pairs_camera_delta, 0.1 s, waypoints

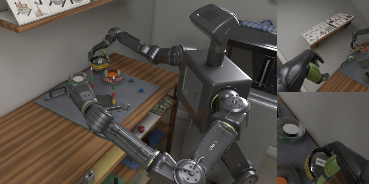R -257 -206 1784, -5 83 56, -97 -16 16, 96, tips 15 -18 120, 21 109 123, 4 111 124, -13 108 122, -28 101 104. L -206 25 1001, -38 23 90, 32 94 -10, 23, tips 15 -20 125, 15 -74 125, 6 -43 74, -9 -40 66, -21 -39 60. Base. Camera 933, 5 -83 -56

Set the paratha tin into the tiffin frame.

R: position x=+11 y=-19 z=-25 rotation rx=+0.2 ry=+0.7 rz=+0.4 grip=-1 thumb thumb_x=-3 thumb_y=+10 thumb_z=+2 index index_x=-2 index_y=-8 index_z=+3 middle middle_x=+0 middle_y=-8 middle_z=+1 ring ring_x=+2 ring_y=-7 ring_z=+2 little little_x=+0 little_y=+0 little_z=+0 | L: position x=+1 y=+0 z=+0 rotation rx=-0.2 ry=-0.2 rz=-0.5 thumb thumb_x=+0 thumb_y=+0 thumb_z=+0 index index_x=+0 index_y=-1 index_z=+0 middle middle_x=+0 middle_y=+0 middle_z=-1 little little_x=+0 little_y=+0 little_z=-1 | base forward=+0 left=+1 turn_left=+0.0
